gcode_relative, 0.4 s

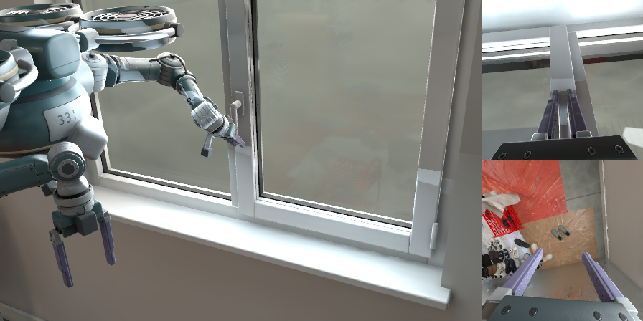R 347 -217 1227, 1 0 -100, 30 95 0, 80. L 294 482 1196, 0 75 -67, -100 0 0, 17. Camera 1013 -787 1829, -44 79 -43, 88 47 -5

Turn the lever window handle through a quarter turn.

T2 G91 G1 X20.8 Y0.1 Z2.4 A0.1 B-13.6 C-0.2 S0.0
